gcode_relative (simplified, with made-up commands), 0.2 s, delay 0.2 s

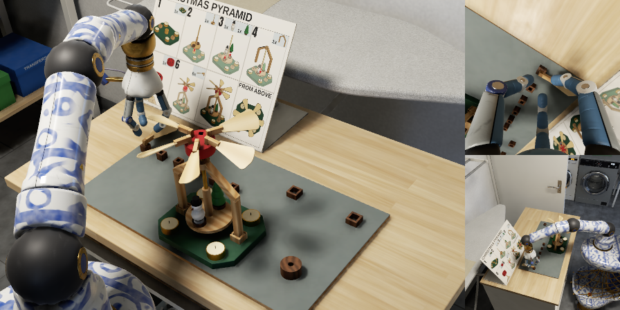R 612 234 76, -11 1 -99, 98 -18 -11, 33, tips 0 -25 147, 21 12 146, -21 12 146. Base. Camera -375 -594 959, 67 41 -61, 47 -88 -8

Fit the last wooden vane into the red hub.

G91 G1 X0.1 Y-0.2 Z-0.6
